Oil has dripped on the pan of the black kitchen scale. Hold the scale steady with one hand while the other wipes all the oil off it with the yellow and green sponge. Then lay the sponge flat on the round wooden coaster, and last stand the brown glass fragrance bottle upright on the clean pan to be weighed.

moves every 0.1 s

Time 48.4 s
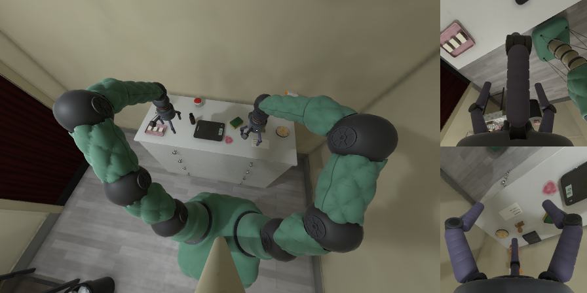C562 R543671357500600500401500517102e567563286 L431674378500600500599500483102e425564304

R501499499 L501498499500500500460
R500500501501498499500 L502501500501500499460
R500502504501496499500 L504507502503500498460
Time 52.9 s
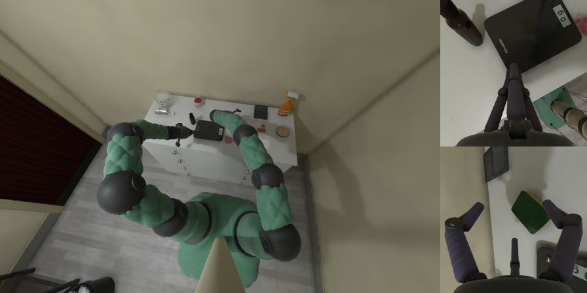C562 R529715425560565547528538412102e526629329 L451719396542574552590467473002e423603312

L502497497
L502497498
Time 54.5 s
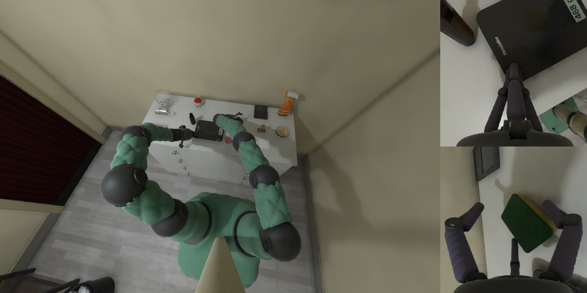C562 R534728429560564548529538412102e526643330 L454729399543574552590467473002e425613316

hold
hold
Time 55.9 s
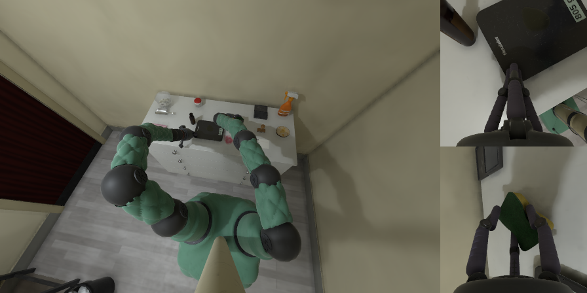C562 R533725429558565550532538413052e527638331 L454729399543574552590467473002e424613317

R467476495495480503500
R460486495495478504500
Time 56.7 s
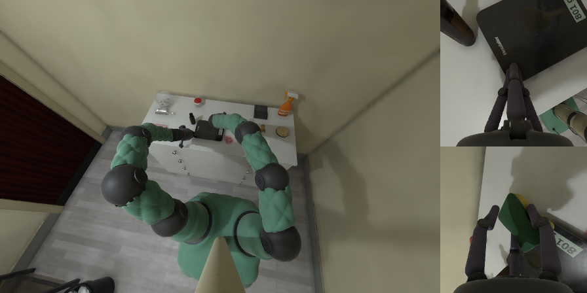C562 R505719427523571566570535438056e526620328 L454729399543574552590467473002e425613317

R455498494504475500500
R455498494505476500500
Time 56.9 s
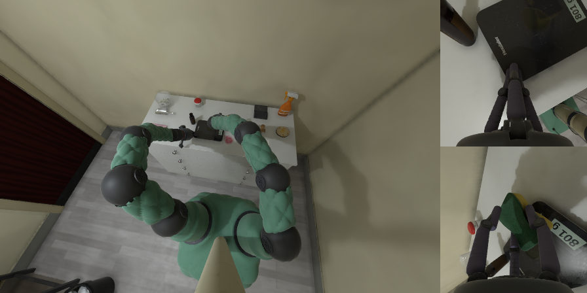C562 R499719426516570569576536446049e526619327 L454729399543574552590467473002e425613317

R456502494506477500500
R460506495506479500500
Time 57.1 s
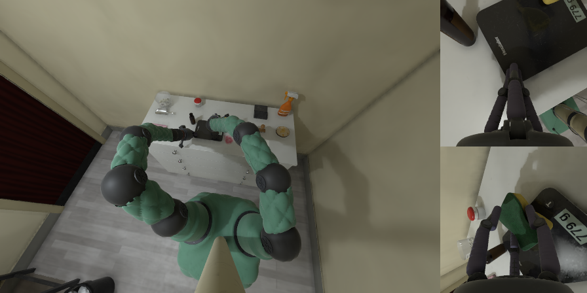C562 R492719425506568573583537458049e525620326 L454729399543574552590467473002e425613317

R470513495505484499500
R482517497504490500500
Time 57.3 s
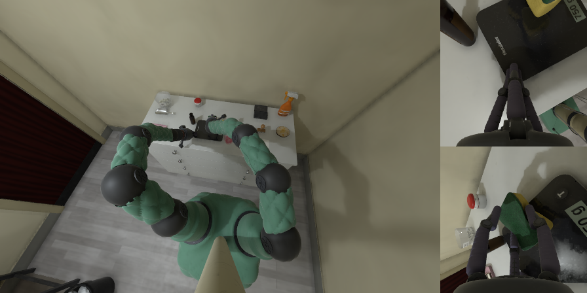C562 R485720424498566575587538469049e523622325 L454729399543574552590467473002e425613317

R492517498502495500500
R498513499
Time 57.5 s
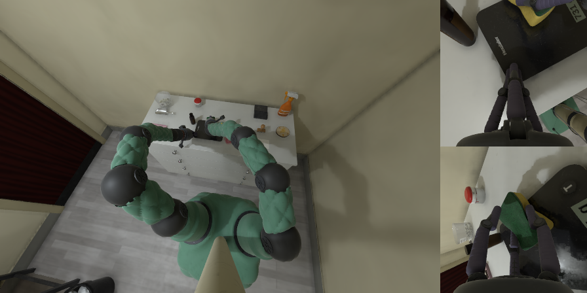C562 R482724424494564576589538475049e523625325 L454729399543574552590467473002e425613317

R500507499
hold
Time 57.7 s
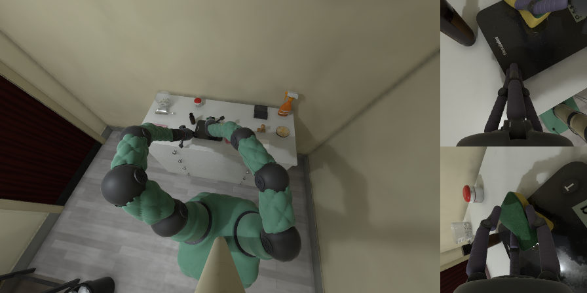C562 R482725424493564577589538476049e523627325 L454729399543574552590467473002e425613317

hold
hold
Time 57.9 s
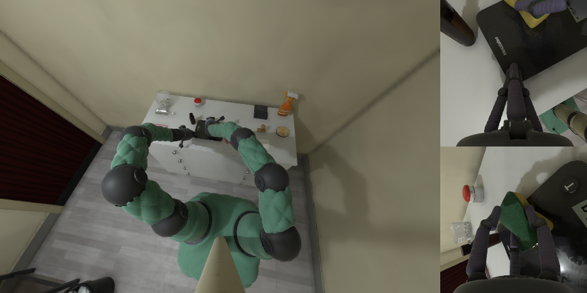C562 R482726424493564577589538476049e523627325 L454729399543574552590467473002e425613317

hold
R502502491
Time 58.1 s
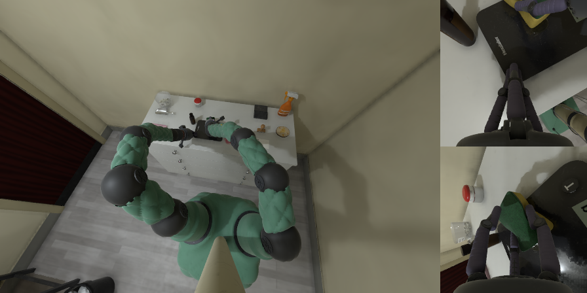C562 R482726424493564577589538476049e523627325 L454729399543574552590467473002e425613317

R502502482
R503502468
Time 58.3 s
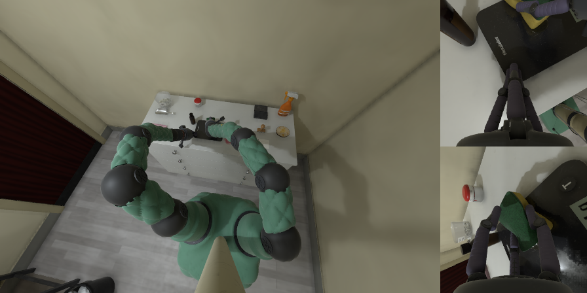C562 R482726423493564577589538476049e523626324 L454729399543574552590467473002e425613317

R504502459
R502502459
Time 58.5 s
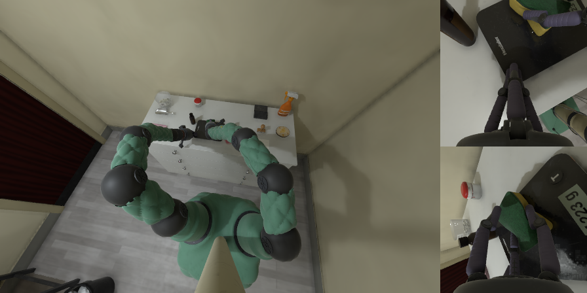C562 R482726417493564577589538476049e524623322 L454729399543574552590467473002e425613317

R499502467
R495502484
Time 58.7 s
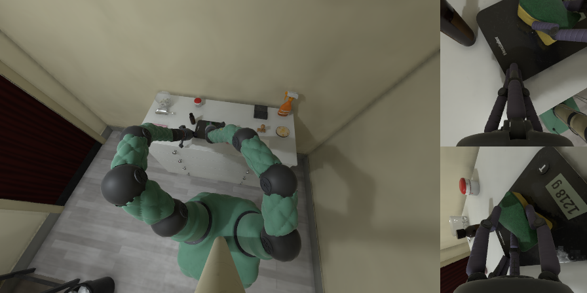C562 R482726412493564577589538476049e524621320 L454729399543574552590467473002e424613317

R493502503
R493501522
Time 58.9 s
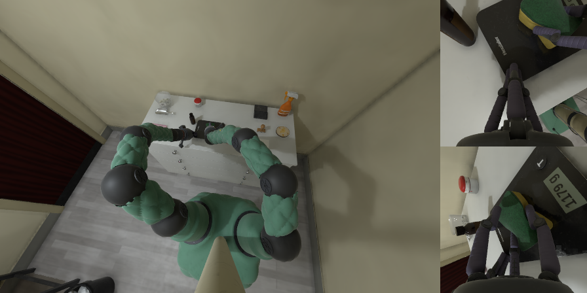C562 R481726411493564577589538476049e523621320 L454729399543574552590467473002e424613317

R493501534
R493500537
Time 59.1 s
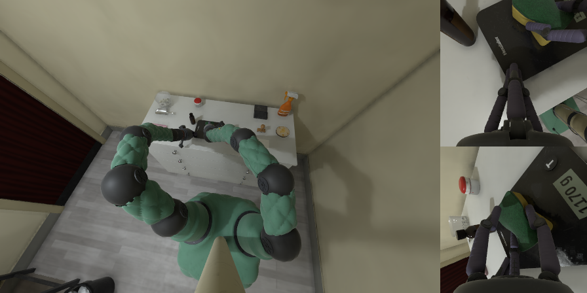C562 R480726414493564577589538476049e522624322 L454729400543574552590467473002e424613317

R492500529
R493500511
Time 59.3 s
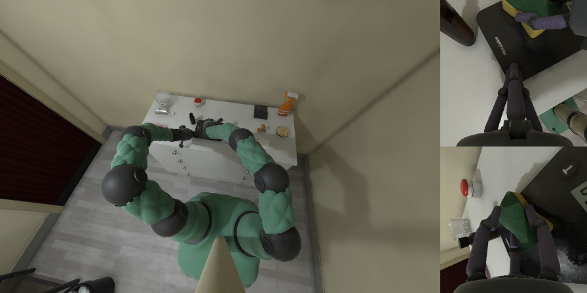C562 R479726420493564576589538476049e521627324 L454729399543574552590467473002e425613317

R494500492
R498500473
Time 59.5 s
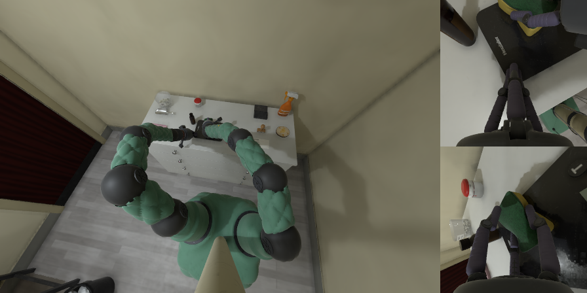C562 R477726422493564576589538476049e520627324 L454729399543574552590467473002e425613317

R501501461
R505501460
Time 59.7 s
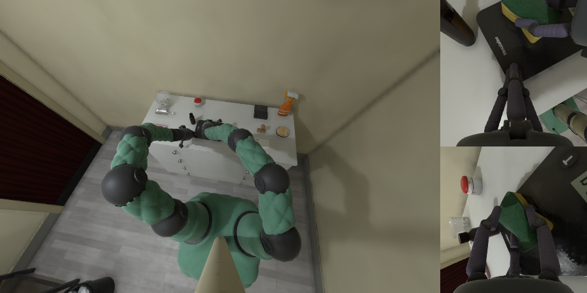C562 R477726416493564577589538476049e520624322 L454729399543574552590466473002e425613317

R509501467e505487494
R510501486
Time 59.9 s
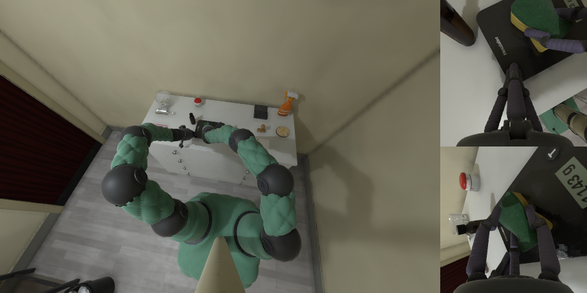C562 R478726411493564577589538476049e521621320 L454729399543574552590467473002e425613317

R509502505
R505501524
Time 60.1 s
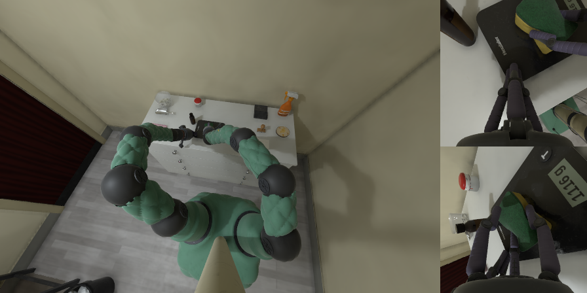C562 R479726410493564577589538476049e522621321 L454729400543574552590467473002e425613317

R502501536
R502500538
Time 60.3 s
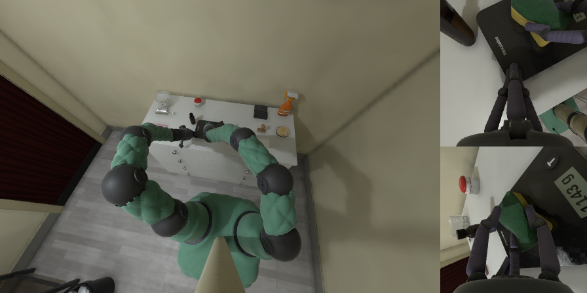C562 R479726416493564576589538476049e522623322 L454729400543574552590467473002e425613317

R504500530
R508500512
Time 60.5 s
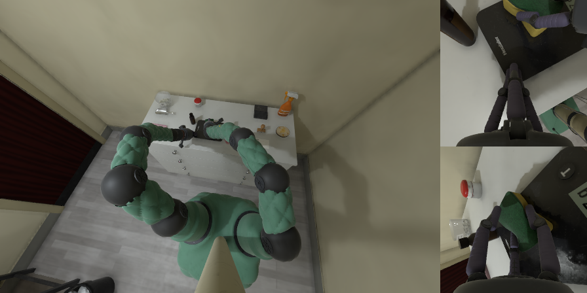C562 R480726421493564576589538476049e522626324 L454729399543574552590467473002e425613317

R510500493
R509500474
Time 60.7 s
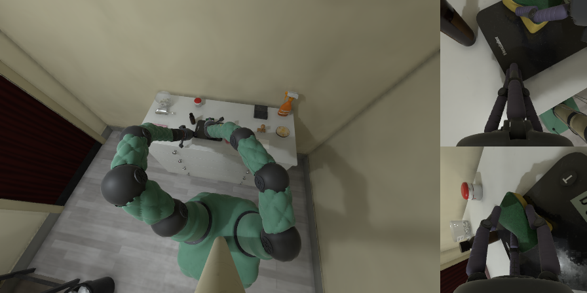C562 R481726422493564576589538476049e523626324 L454729399543574552590467473002e425613317

R508501462
R506501460
